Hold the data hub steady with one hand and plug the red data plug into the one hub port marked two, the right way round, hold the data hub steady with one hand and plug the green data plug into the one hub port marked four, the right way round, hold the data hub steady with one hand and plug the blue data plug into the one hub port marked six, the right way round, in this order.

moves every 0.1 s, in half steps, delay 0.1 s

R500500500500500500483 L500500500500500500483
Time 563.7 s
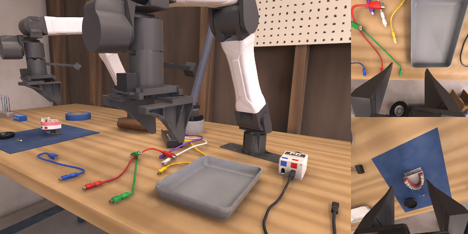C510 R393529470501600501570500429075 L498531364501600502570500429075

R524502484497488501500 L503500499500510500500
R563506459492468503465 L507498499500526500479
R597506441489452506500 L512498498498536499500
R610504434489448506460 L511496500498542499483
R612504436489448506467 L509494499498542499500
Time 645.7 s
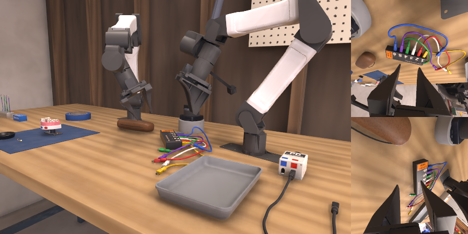C510 R478536452551585489584454531050 L514530444452588495520506402040

done
